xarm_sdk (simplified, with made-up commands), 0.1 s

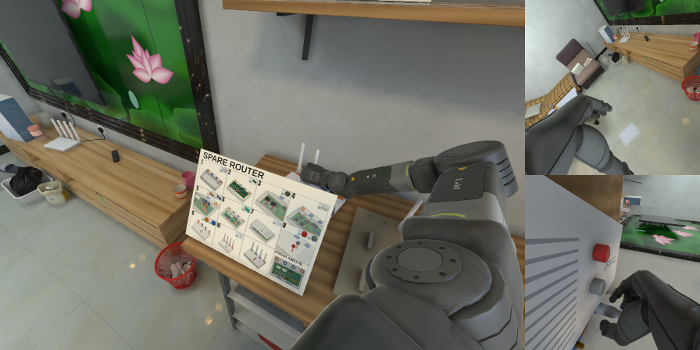R 440 -634 63, 43 -71 -56, 86 51 0, 19, tips 15 23 124, 15 70 126, 6 44 74, -10 40 66, -21 39 59. L 295 417 426, 0 0 -100, -98 -17 0, 96, tips 15 12 123, 21 -106 124, 4 -106 125, -13 -107 122, -28 -104 102. Base. Head -39 40. Camera 66 -55 640, 58 -48 -66, -63 -77 1
right.set_servo_cartesian([440.4, -634.1, 62.6, 179.6, 55.9, 120.5])
right.set_gripper_position(167)
right.move_thumb(15.0, 23.2, 124.0)
right.move_index(15.4, 70.2, 125.6)
right.move_middle(6.4, 44.0, 74.0)
right.move_ring(-9.7, 40.2, 65.9)
right.move_little(-21.2, 39.4, 59.5)
left.set_servo_cartesian([295.4, 417.3, 425.6, -179.8, -0.1, -80.0])
left.set_gripper_position(850)
left.move_thumb(15.1, 12.0, 123.1)
left.move_index(21.1, -105.7, 124.2)
left.move_middle(4.0, -106.2, 125.3)
left.move_ring(-12.5, -106.9, 121.5)
left.move_little(-28.1, -104.4, 102.2)
base.move(0.0, 0.0, 0.0)
head.move(-39.3, 40.1)

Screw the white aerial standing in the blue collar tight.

right.set_servo_cartesian([440.3, -634.0, 63.2, 179.6, 56.0, 120.5])
right.set_gripper_position(115)
right.move_thumb(15.0, 27.2, 125.0)
right.move_index(15.4, 65.2, 125.6)
right.move_middle(6.3, 44.0, 73.7)
right.move_ring(-9.8, 40.4, 65.5)
right.move_little(-21.0, 39.4, 59.4)
left.set_servo_cartesian([295.1, 417.3, 425.7, -179.9, -0.1, -80.0])
base.move(-0.1, -0.1, 0.0)
